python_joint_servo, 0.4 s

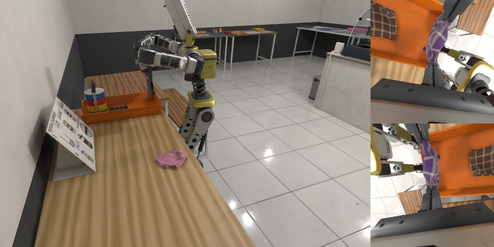R joints 107 51 -99 120 113 -85 -35, 334 -155 246, -17 13 -98, 96 23 -13, 2. L joints 105 16 -95 110 109 -74 17, 314 -42 249, -10 -18 -98, -96 -24 14, 2. Torso joints 446. Base. Camera 355 1572 760, -15 -87 -48, -98 18 0
right.servo_j([1.869, 0.894, -1.735, 2.103, 1.973, -1.479, -0.619])
right.gripper.move(0.002)
left.servo_j([1.841, 0.275, -1.653, 1.927, 1.903, -1.285, 0.293])
left.gripper.move(0.002)
torso.move(0.446)
base.move(0.000, 0.000, 0.000)

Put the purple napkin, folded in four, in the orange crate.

right.servo_j([1.870, 0.885, -1.733, 2.098, 1.976, -1.481, -0.615])
right.gripper.move(0.001)
left.servo_j([1.840, 0.280, -1.653, 1.930, 1.903, -1.285, 0.290])
base.move(0.000, 0.000, -0.058)
